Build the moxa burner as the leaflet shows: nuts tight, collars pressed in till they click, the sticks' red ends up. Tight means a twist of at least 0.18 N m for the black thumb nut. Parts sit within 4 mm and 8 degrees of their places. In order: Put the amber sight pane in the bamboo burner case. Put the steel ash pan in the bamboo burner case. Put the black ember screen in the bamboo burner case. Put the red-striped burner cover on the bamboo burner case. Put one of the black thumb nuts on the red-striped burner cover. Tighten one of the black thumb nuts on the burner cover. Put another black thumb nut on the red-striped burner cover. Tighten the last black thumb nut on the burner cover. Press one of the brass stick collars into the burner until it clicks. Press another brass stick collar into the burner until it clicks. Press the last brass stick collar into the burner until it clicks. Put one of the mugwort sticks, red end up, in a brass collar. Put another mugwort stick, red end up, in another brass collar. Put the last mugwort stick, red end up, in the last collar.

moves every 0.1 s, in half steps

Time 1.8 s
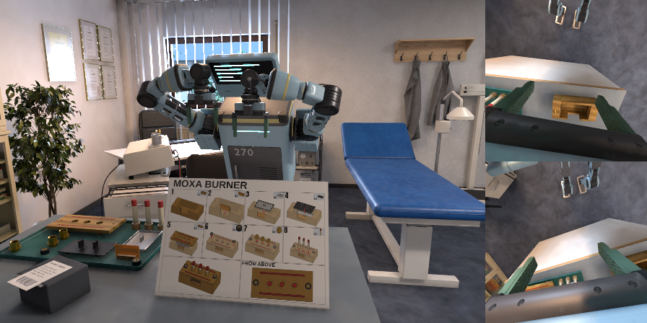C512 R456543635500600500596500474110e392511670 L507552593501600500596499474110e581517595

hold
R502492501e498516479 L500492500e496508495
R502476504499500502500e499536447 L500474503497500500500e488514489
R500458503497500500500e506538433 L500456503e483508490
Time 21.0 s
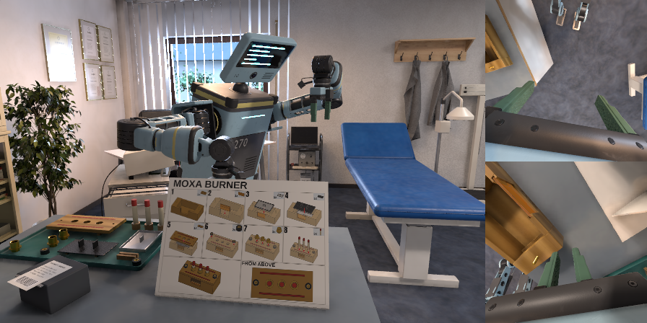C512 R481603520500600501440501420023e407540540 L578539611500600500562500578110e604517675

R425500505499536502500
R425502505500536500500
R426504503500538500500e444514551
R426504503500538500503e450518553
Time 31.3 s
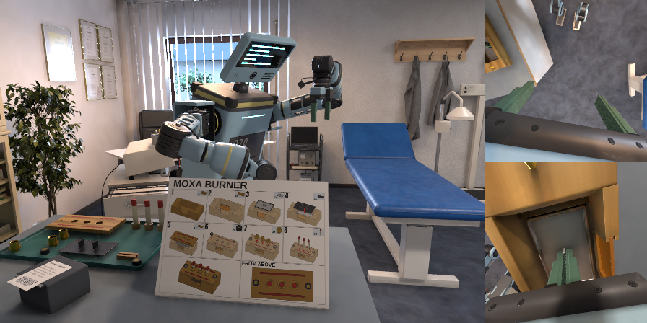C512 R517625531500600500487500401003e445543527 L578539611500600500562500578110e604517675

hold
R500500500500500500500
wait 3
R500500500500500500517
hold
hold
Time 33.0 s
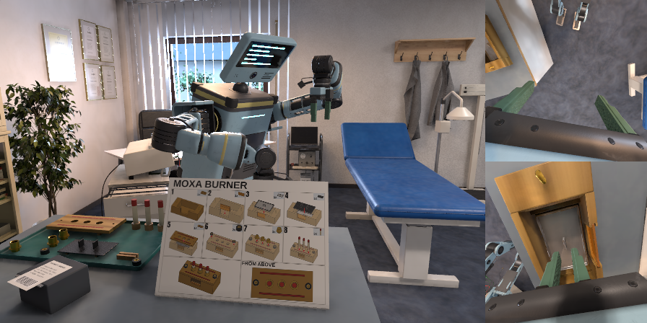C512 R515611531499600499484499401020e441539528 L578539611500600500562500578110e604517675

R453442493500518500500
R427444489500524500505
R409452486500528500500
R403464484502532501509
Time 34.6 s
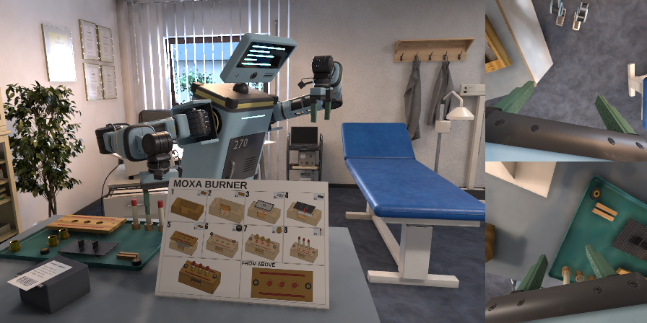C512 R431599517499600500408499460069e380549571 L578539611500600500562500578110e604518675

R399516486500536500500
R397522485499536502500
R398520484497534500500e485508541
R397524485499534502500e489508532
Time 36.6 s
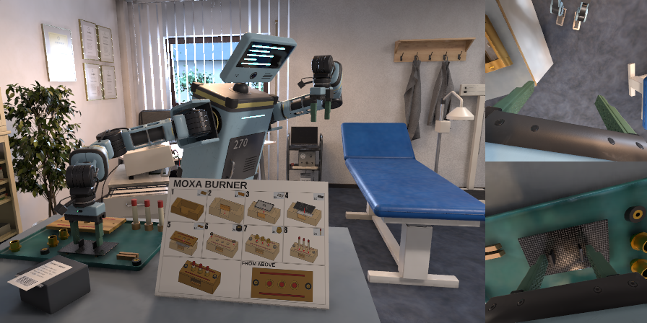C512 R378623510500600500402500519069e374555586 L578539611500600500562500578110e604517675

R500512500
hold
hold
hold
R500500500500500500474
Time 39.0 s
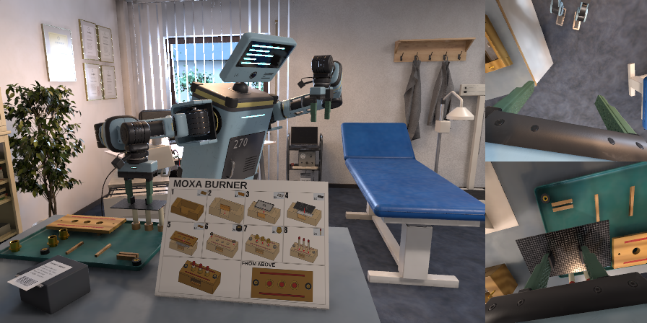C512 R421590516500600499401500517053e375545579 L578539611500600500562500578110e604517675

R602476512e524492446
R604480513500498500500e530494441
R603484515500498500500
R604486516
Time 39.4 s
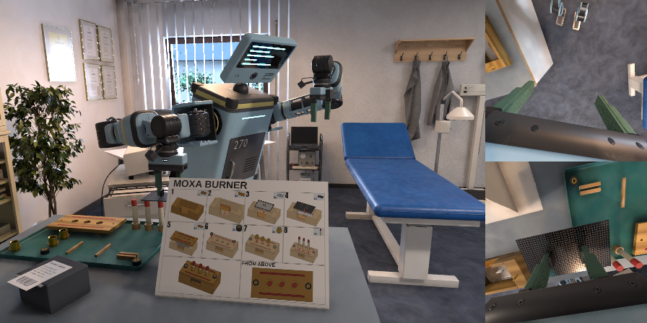C512 R444585520500600499401500516053e382543567 L578539611500600501562500578110e604518675

R605492514
R605496514501498498500
R604500513
R605502514
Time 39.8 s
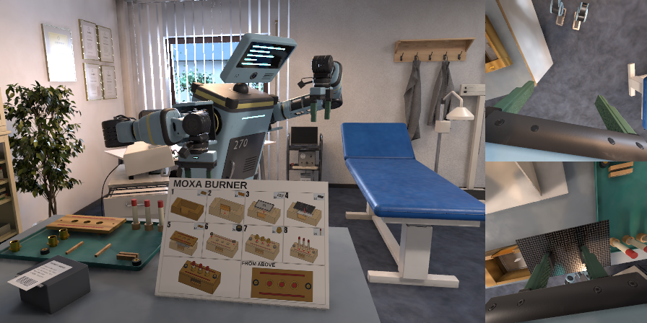C512 R467585523500600500401500515053e393540552 L578539611500600501562500578110e604517675

R604508516500498500500
R604512516
R604518513
R601524514500498497500e585488450
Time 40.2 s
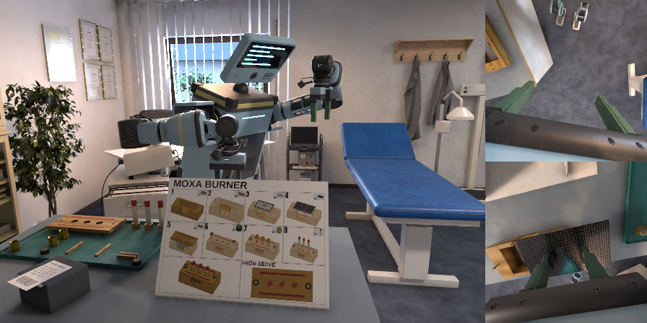C512 R490588527499600500401499514053e411539538 L578539611500600501562500578110e604517675

R598532514e586490459
R597538513
R588554514500498500500
R576560511
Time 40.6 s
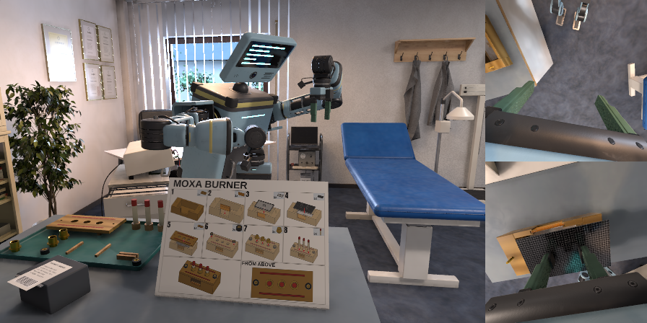C512 R510598530500600500401500513053e431539530 L578539611500600501562500578110e604517675

R554554507
R534544505
R514524501
R503508500
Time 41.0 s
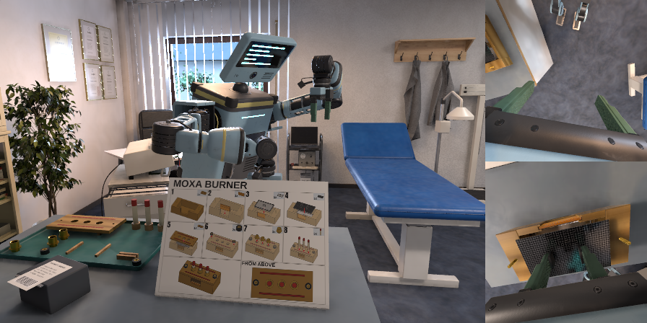C512 R517605531500600500401500512053e440542528 L578539611500600500562500578110e604517675

hold
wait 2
R500502500
R500506500
R500510500
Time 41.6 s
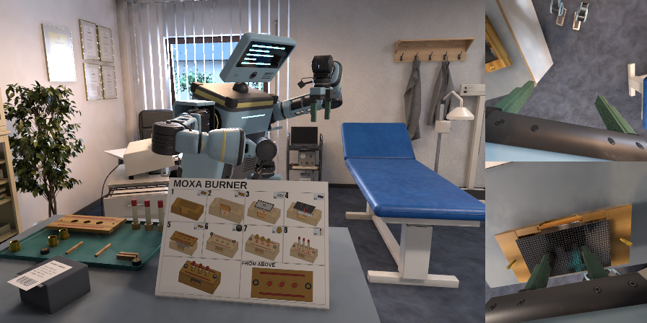C512 R517606531500600500401500512053e440542528 L578539611500600500562500578110e604517675

R500510500499500502500
R500510500
R500510500
R500510500
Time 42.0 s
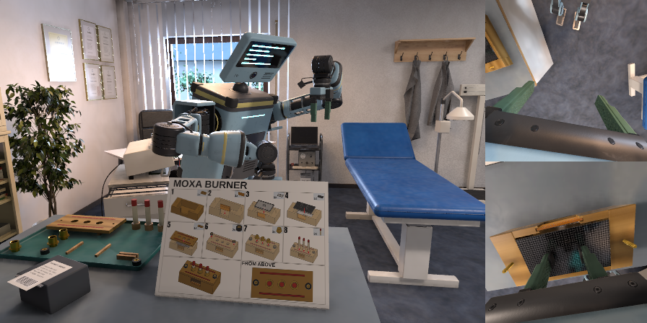C512 R517609531499600499401500512053e441543528 L578539611500600500562500578110e604517675

R500510500
R500510500
R500510500
R500510500
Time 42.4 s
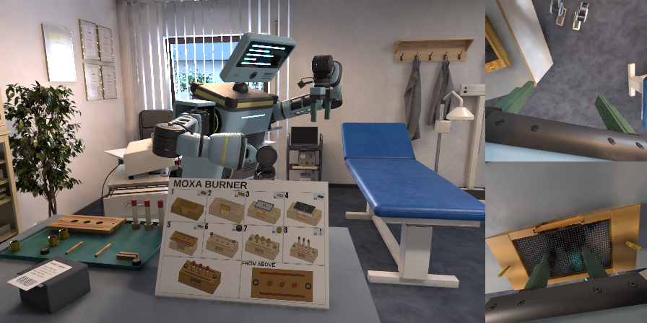C512 R517611531499600499401500513053e441543528 L578539611500600500562500578110e604517675

R500510500
R500510500
R500510500
R500510500
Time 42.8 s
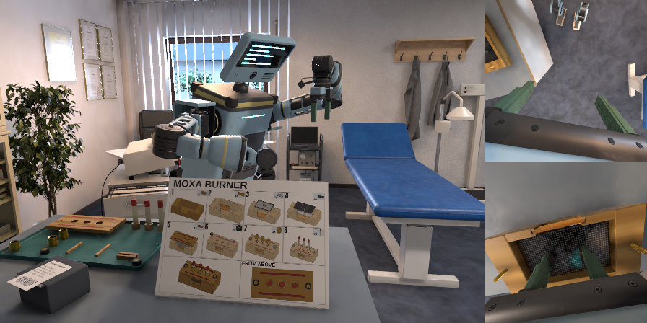C512 R517613531499600499401500513053e441544528 L578539611500600500562500578110e604517675

R500510500
R500510500
R500510500
R500510500
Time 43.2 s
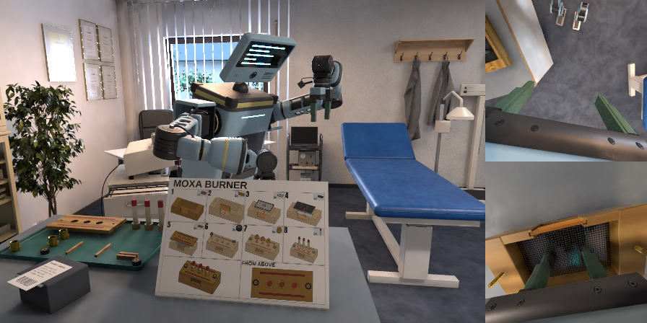C512 R517616531499600499401500513053e442545528 L578539611500600500562500578110e604517675

R500510500
R500510500
R500510500
R500508500
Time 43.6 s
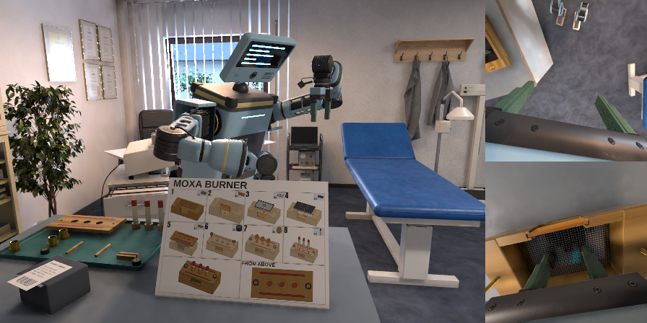C512 R517618531499600499401500512053e442546528 L578539611500600500562500578110e604517675

R500506500
R500506500
hold
hold
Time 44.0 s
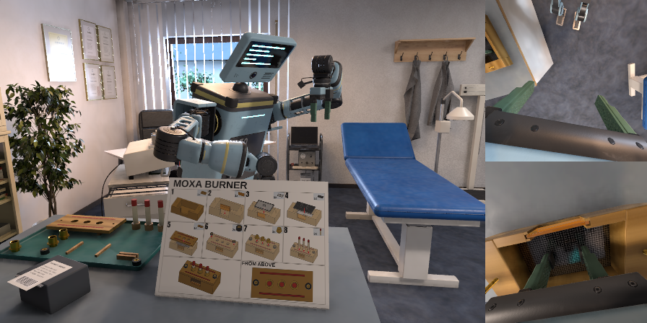C512 R517619531500600499401500512053e442546528 L578539611500600500562500578110e604517675

R498502499500500500513
hold
R500502500
hold
hold
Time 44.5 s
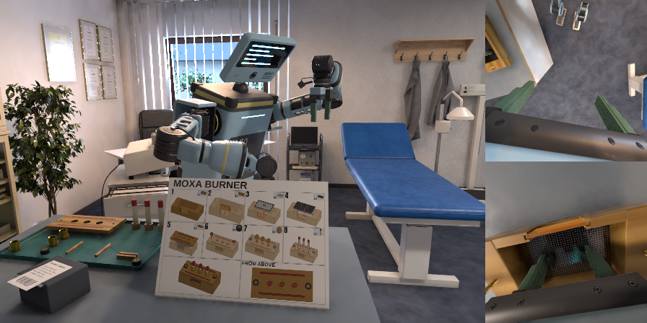C512 R517619531500600499401500512066e442547528 L578539611500600500562500578110e604517675

hold
R500478500
R497454500e493478500
R488442496
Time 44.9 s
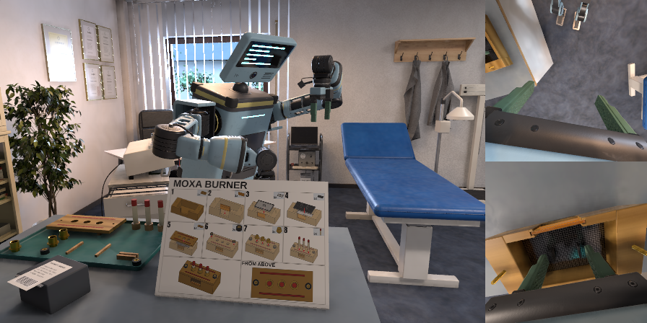C512 R516612531500600499401500512066e441544528 L578539611500600500562500578110e604517675

R473440493
R448436487
R425434488500502500503
R407446492
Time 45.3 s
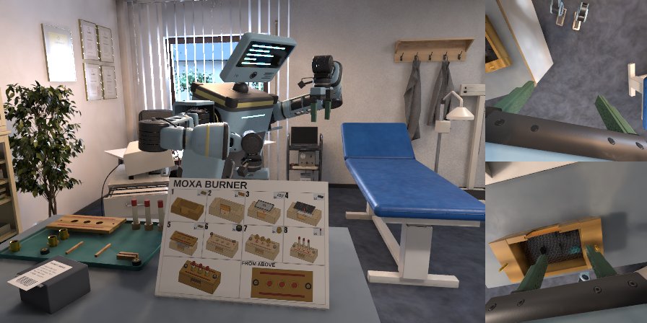C512 R503599528500600499401500513069e429540530 L578539611500600500562500578110e604517675

R399460496
R395474498
R391484500502502501506
R390494505
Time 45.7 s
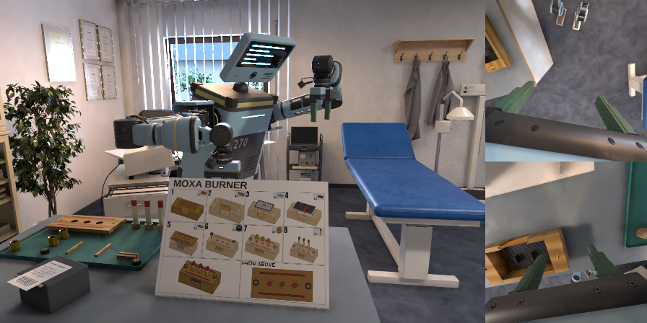C512 R480594528500600500401500514075e407539541 L578539611500600500562500578110e604517675

R389500507502502501504e407508574
R390504509e413512583
R391510510500502500504
R390514512
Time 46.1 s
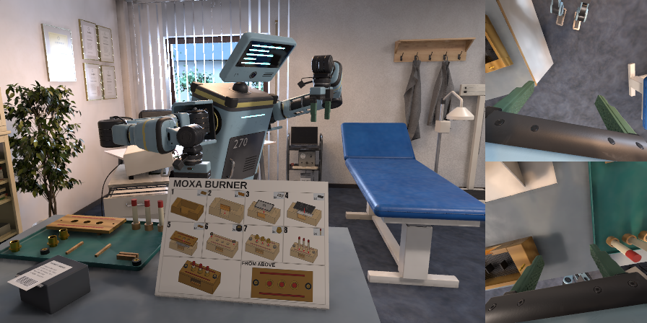C512 R456595530500600500401500515083e387541559 L578539611500600500562500578110e604517676

R392516513500500500503
R391518515502502501500e448506600
R392520516500502503503e455508600
R392522516e466504599
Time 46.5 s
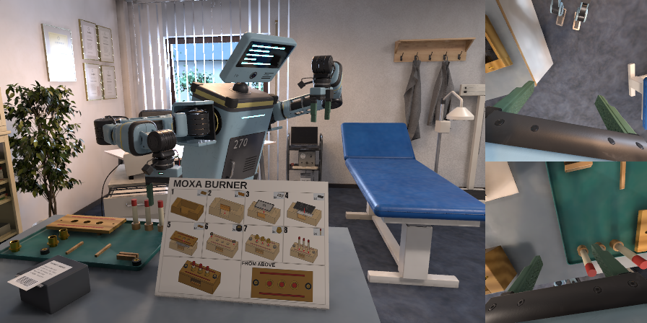C512 R432599533500600500401500516089e375542581 L578539611500600500562500578110e604517675

R394524517500502500500e474500595
R393528519e481500588
R396526518e486500584
R395528523e493500574
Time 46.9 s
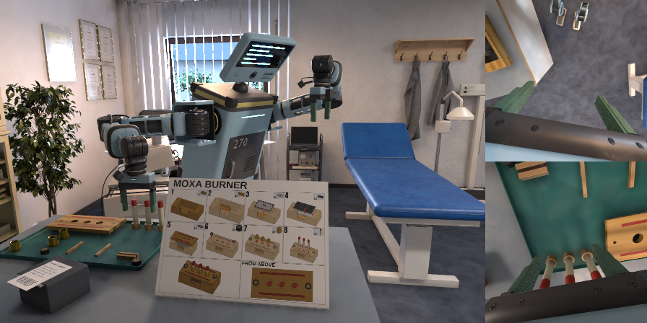C512 R408606537500600500401500517089e370542601 L578539611500600500562500578110e604517675

R398526522502502501500e496490566
R412524520e499436539
R427520519e506388509
R431518517e513384492
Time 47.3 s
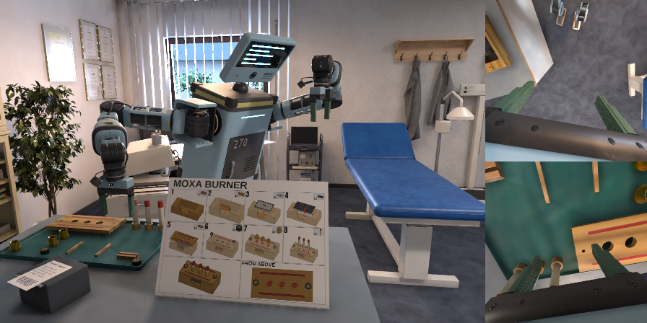C512 R390611541500600501402500517089e370530610 L578539611500600500562500578110e604517675

R420520522500502500500e519402487
R406524528e519428491
R399522534499502502500e514454495
R400520536e508474499
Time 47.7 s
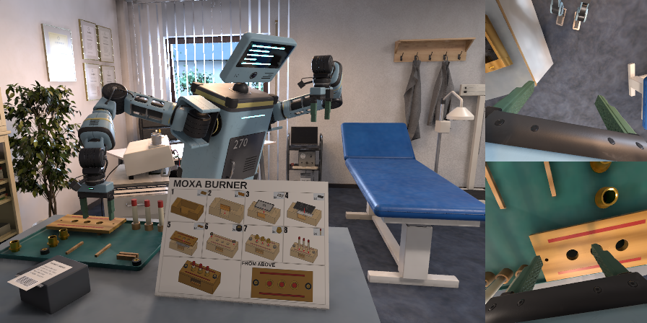C512 R369616547500600501402500519089e373514607 L578539611500600500562500578110e604517675

R419516533e504486501
R444510526e503492500
R469504515e503494500
Re500496500
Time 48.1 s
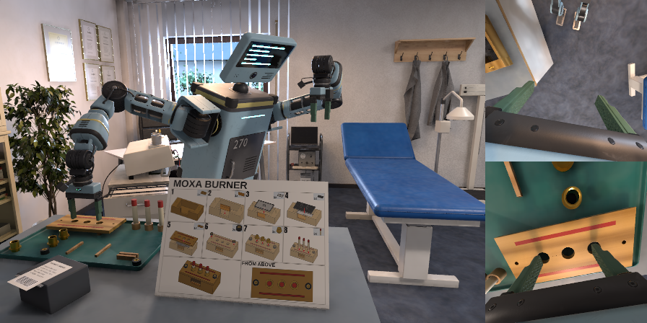C512 R358618552500600500402500519089e374512607 L578539611500600500562500578110e604517675

hold
hold
hold
R500504503
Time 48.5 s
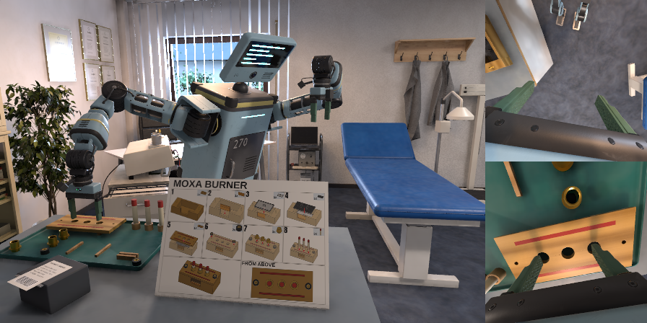C512 R359618552500600500402500519089e374511607 L578539611500600501562500578110e604517675

R499508504498502499500e502498494
R499510504e503496492
R499510502e501498491
R499510502e500500493
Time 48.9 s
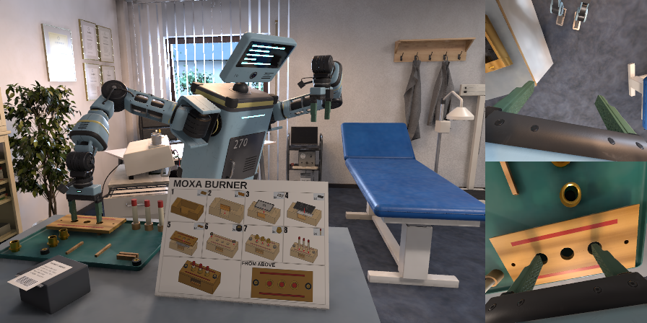C512 R358620552500600500402500520089e374511606 L578539611500600500562500578110e604517675

R498512503e500500493
R499512502e501500491
R500510500e501500491
R500510500e500500493
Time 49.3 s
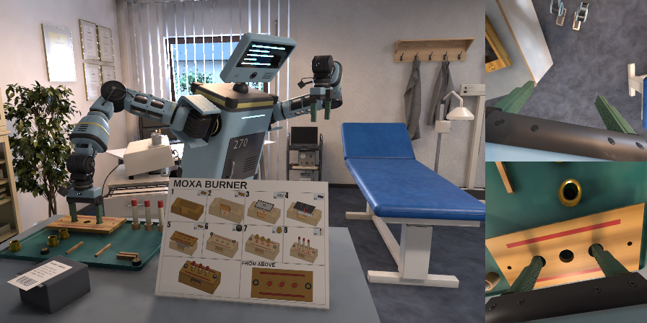C512 R358623553500600500402500520089e374511604 L578539611500600500562500578110e604517675

R500510500e499502492
R500508500e499500494
Re501500498
hold
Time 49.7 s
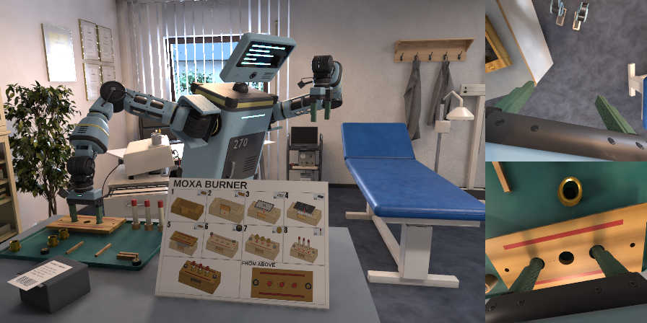C512 R358624553500600500402500520089e374512603 L578539611500600501562500578110e604517675

hold
R500500500498500499475
hold
hold
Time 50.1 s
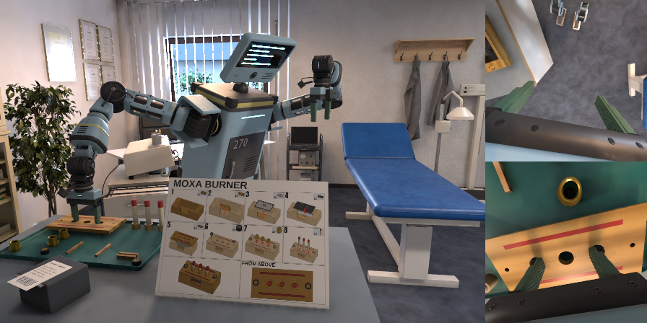C512 R358624553501600499402501520074e374512603 L578539611500600500562500578110e604517675

hold
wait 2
R500478497e508478496
R500458493
R502444470
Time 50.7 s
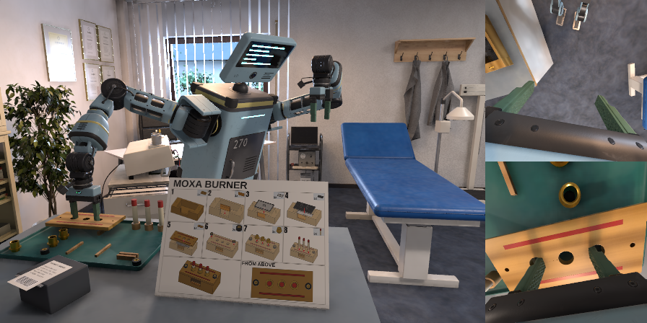C512 R358620552501600499402501520074e376508603 L578539611500600500562500578110e604517675

R508438444
R520436431
R535436427500498500500
R555438431
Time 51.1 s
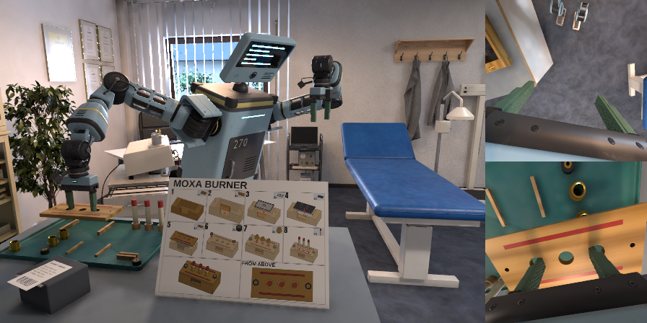C512 R363606538501600499402501519074e379503597 L578539611500600501562499578110e604517675

R570444440e521470471
R583454449500498500500e521472474
R591462459e524472473
R598470467
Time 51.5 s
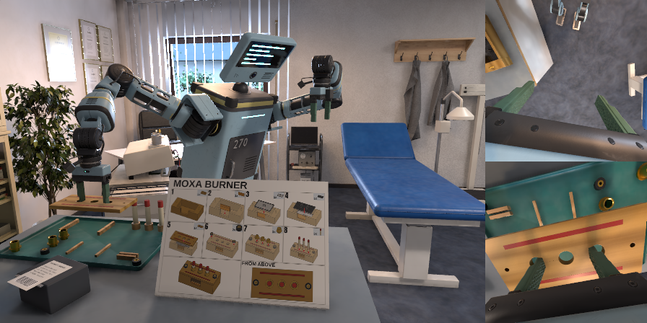C512 R380595527500600499402500518074e384496591 L578539611500600501562500578110e604517675

R601474472
R605480477498498499500
R608486484
R609490490e526484467
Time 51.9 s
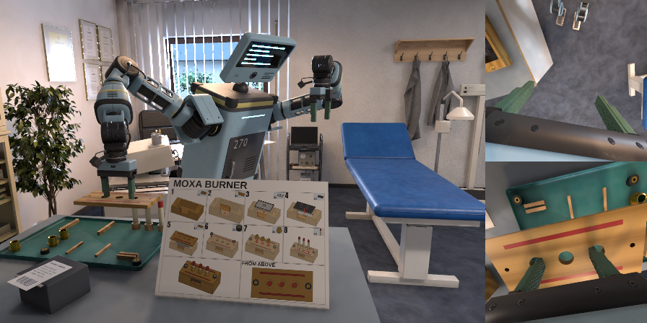C512 R403591523500600499402500518074e391489584 L578539611500600501562499578110e604517675

R607492491501498498500
R608494494
R610496495500498500500
R610498498
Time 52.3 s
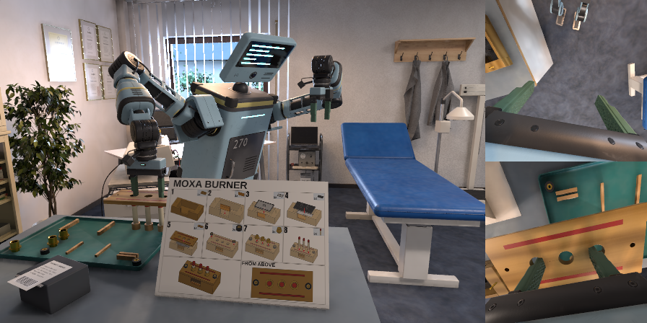C512 R427590521500600499401500516074e399487575 L578539611500600501562499578110e604517675

R608502501
R608504504
R608506504501498498500
R608508504e540516445
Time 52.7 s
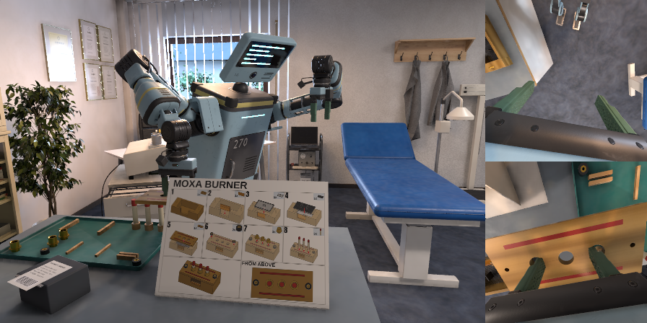C512 R451590522500600500401500516074e408487563 L578539611500600501562499578110e604517675

R609508507498498499500
R609510510498498499500
R608510511
R606512510501498498500
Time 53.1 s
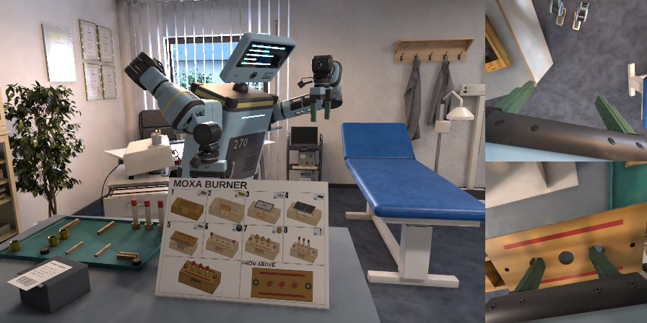C512 R475593524499600499401500515074e421490551 L578539611500600500562499578110e604517675

R606514510
R608516511
R608518514498498499500
R604522516e589522468
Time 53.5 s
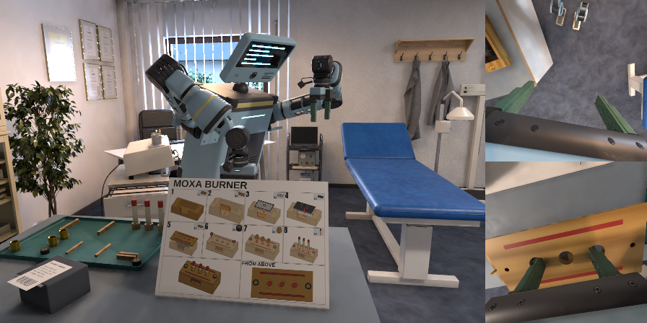C512 R498597527499600499401499514074e441492542 L578539611500600501562499578110e604517675

R600522515e569542466
R579518510e551540473
R556516508e538534481
R531506505500498497500
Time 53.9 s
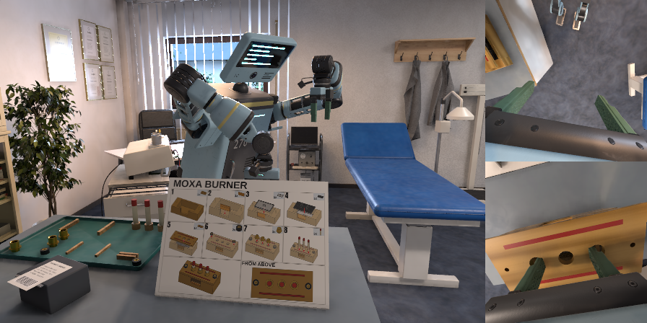C512 R516601530500600499401500513074e454501536 L578539611500600500562500578110e604517675

hold
hold
hold
hold
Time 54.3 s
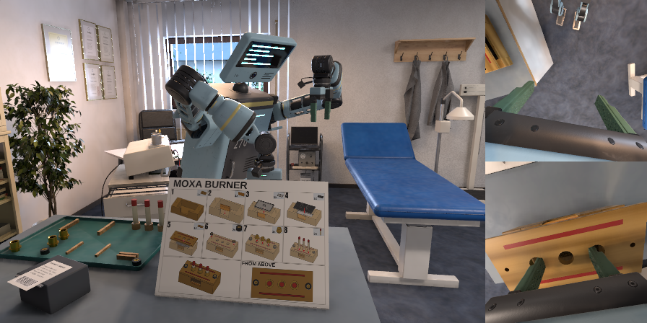C512 R517601531500600499401501513074e455501536 L578539611500600500562500578110e604517675

R500504500
R500508500
R500510500
R500508500
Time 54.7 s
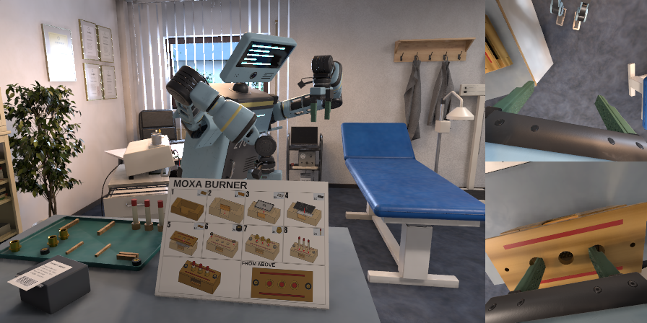C512 R517603531500600499401500513074e456502536 L578539611500600500562500578110e604517675

R500508500
R500510500
R500510500
R500510500
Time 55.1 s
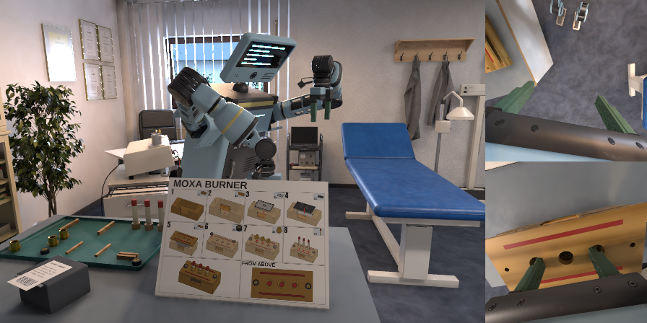C512 R517605531500600499401500513074e457503535 L578539611500600500562500578110e604517675

R500510500
R499510502e491518491
R500508500e490520490
R498508499e495514494
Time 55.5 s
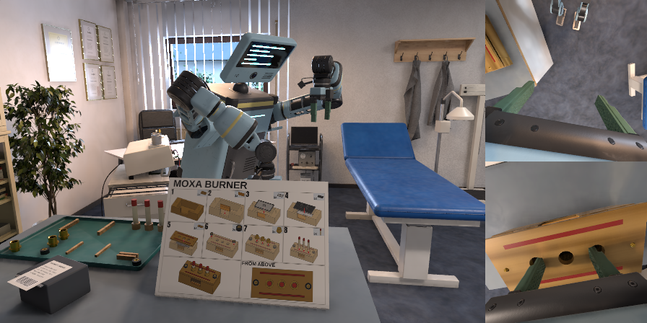C512 R517608531500600499401500513074e456506534 L578539611500600501562500578110e604517675

R500508500e498508496
R500510500
R500506500
R500506500
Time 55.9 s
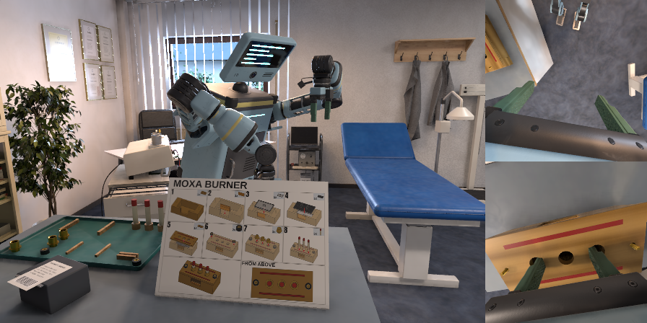C512 R517610531500600499401500513074e456507533 L578539611500600501562500578110e604517675

R502504501
R500504500
R500504500
hold
R500500500
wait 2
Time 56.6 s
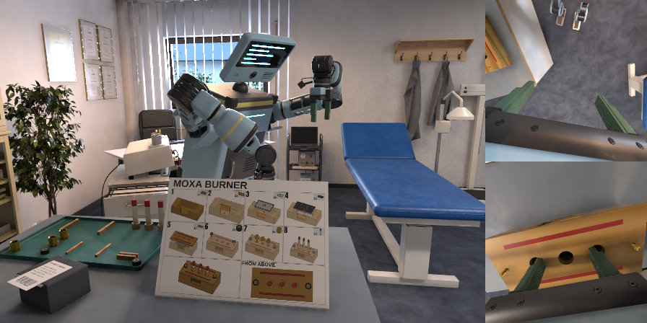C512 R517610531500600499401500513074e457508533 L578539611500600501562500578110e604517675

hold
hold
hold
R500498500
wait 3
R500500500500500500514
hold
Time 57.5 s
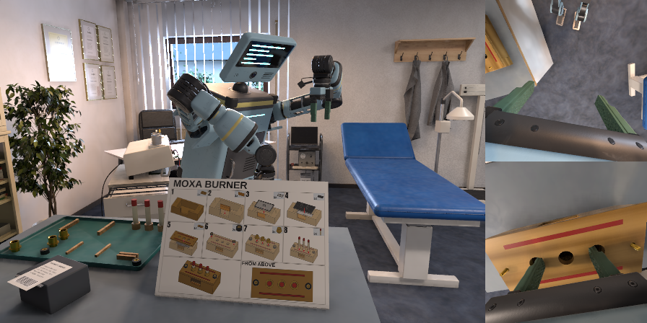C512 R517610531500600499401501513082e457508533 L578539611500600500562500578110e604517675

hold
hold
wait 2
R500480500
R496460499
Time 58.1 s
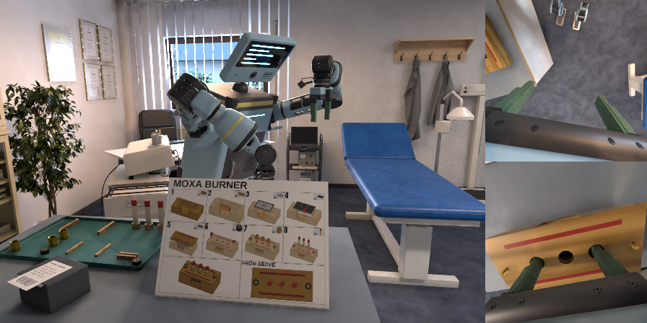C512 R517609531500600499401500513088e456507534 L578539611500600501562500578110e604517675

R477452498
R450458494
R425464488
R406472487502500501495
